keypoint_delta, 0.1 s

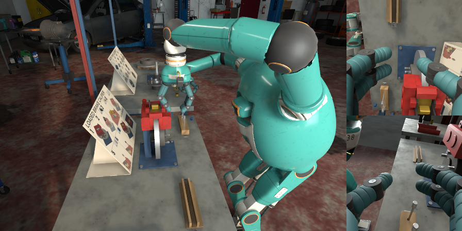R 89 456 1084, 14 19 -97, -97 -19 -17, 27, tips 0 -23 146, 12 22 146, -12 22 146. L 6 325 629, 0 100 0, -100 0 -10, 30, tips 0 24 145, 12 -23 147, -12 -23 147. Base. Camera 686, 0 49 87, 100 1 0

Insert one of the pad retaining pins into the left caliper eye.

R529537507452473482441478507t500500500i500500500m500500500 L501498500494500500503500501t500500500i500500500m500500500 B500500500
